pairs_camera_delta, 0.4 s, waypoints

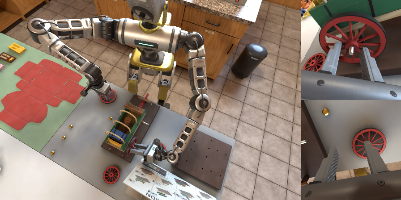R -266 -24 938, -2 48 88, -89 -40 20, 46. L -83 253 867, -93 -9 35, 36 -36 86, 34. Base. Camera 953, 2 -48 -88

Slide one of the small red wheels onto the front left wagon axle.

R: grip=+1 | L: position x=+51 y=+8 z=+1 rotation rx=-11.2 ry=+22.5 rz=-4.7 | base forward=+0 left=+0 turn_left=+0.0
